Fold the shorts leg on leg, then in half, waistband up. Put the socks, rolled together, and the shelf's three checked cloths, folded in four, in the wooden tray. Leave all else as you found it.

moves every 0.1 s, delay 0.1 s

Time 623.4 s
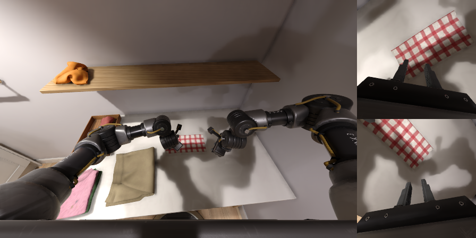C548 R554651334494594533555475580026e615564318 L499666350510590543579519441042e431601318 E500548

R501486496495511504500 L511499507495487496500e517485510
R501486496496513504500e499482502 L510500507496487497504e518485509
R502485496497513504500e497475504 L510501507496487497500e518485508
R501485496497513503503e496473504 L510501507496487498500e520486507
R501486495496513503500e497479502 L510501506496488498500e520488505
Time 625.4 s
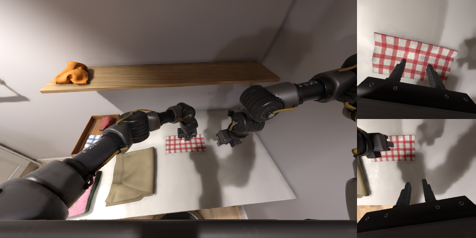C548 R556629326494598520597500525029e615536317 L515671361499597525600500505054e461588321 E500548

L500507500
L499511499499500500500
L499514499
L499515499
L500515499499500500500
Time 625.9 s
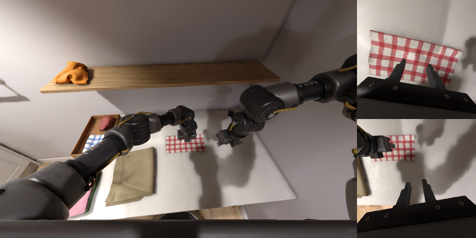C548 R556629326494598520597500525029e615537317 L515676360499597524600500505054e462590320 E500548

L500515499
L499514499
L499512500
L500508500
hold
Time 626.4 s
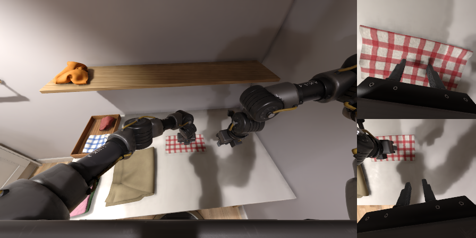C548 R556629326494598520597500525029e615537317 L515683360499597523600500505054e465593318 E500548

L500501500500500500500
hold
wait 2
L500501499
L500502499
L500503500
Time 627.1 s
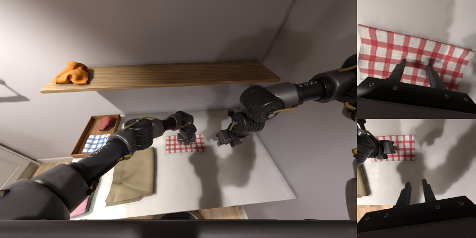C548 R556629326494598520597500525029e615537317 L515684360499597523600500505054e465594317 E500548

L500502501
L499503500
L499503500500500500497
hold
L499503500500500500497
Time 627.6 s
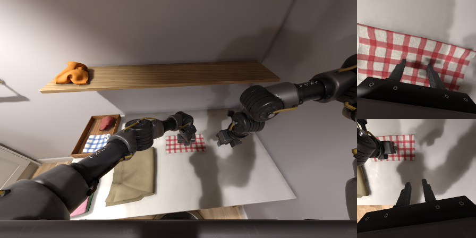C548 R556629327494598520597500525029e615537317 L515685361499597523600500505051e466594317 E500548

hold
L499503500499500500497
hold
L500503500500500500497
hold
